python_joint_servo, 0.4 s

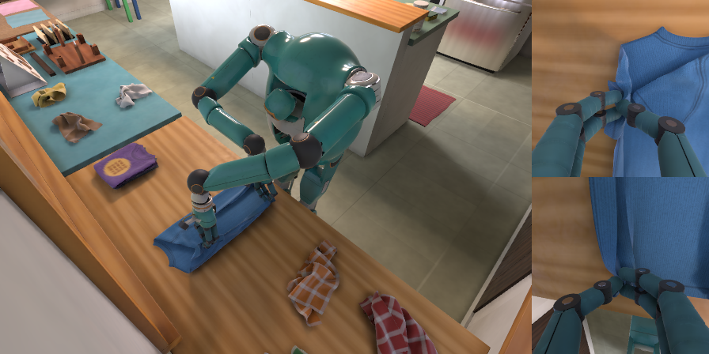R joints 76 17 -78 96 -111 71 1, 328 132 825, -2 28 -96, 5 -96 -28, 0, tips 0 -6 142, 12 6 144, -12 5 144. L joints 92 33 -94 58 -91 69 -42, 618 157 871, 18 13 -98, 4 -99 -13, 0, tips 0 4 142, 12 -7 145, -12 -5 144. Torso joints 487. Base. Camera 820 680 1761, -44 -50 -74, -75 66 0
right.servo_j([1.319, 0.295, -1.353, 1.683, -1.939, 1.234, 0.018])
right.gripper.move(0.000)
right.move_thumb(0.000, -0.006, 0.142)
right.move_index(0.012, 0.006, 0.144)
right.move_middle(-0.012, 0.005, 0.144)
left.servo_j([1.609, 0.578, -1.644, 1.008, -1.593, 1.212, -0.740])
left.gripper.move(0.000)
left.move_thumb(0.000, 0.004, 0.142)
left.move_index(0.012, -0.007, 0.145)
left.move_middle(-0.012, -0.005, 0.144)
torso.move(0.487)
base.move(0.000, 0.000, 0.000)

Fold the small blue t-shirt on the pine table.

right.servo_j([1.262, 0.372, -1.335, 1.751, -1.958, 1.158, -0.011])
right.move_thumb(0.000, 0.015, 0.130)
right.move_index(0.012, -0.010, 0.136)
right.move_middle(-0.012, -0.010, 0.136)
left.servo_j([1.628, 0.484, -1.685, 1.006, -1.673, 1.198, -0.612])
left.move_thumb(0.000, -0.016, 0.129)
left.move_index(0.012, 0.012, 0.135)
left.move_middle(-0.012, 0.011, 0.135)
